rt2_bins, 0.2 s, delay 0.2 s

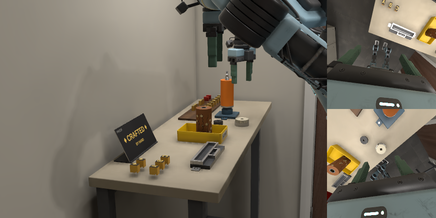R 392 -460 184, 1 -1 -100, -61 -80 0, 74. L 423 89 324, 0 0 -100, 0 -100 0, 110. Base. Camera 289 1145 443, 25 -94 -23, -97 -25 -4

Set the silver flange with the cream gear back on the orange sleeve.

0 128 128 96 127 128 152 84 128 128 128 128 128 128 0 128 128 128
